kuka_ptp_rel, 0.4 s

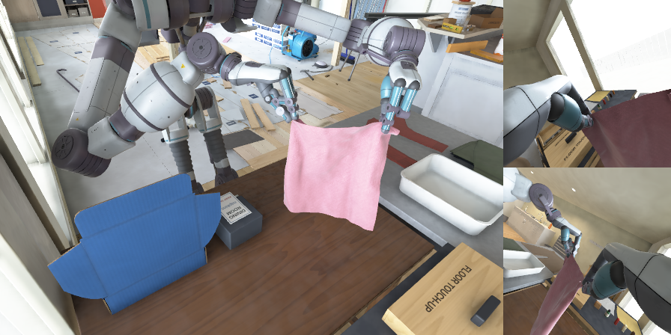R joints 54 38 -34 138 22 -70 38, 627 -45 382, 52 26 -81, 74 35 58, 0, tips 20 52 153, 25 66 155, 9 56 79. L joints 83 52 -59 103 82 -38 6, 792 118 379, 23 -44 -87, -70 54 -47, 0, tips 21 -50 154, 25 -68 156, 9 -56 78. Torso joints 510. Base. Camera 1116 -518 736, -63 47 -61, 58 82 3

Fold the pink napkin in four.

L: GRIP(0.2)
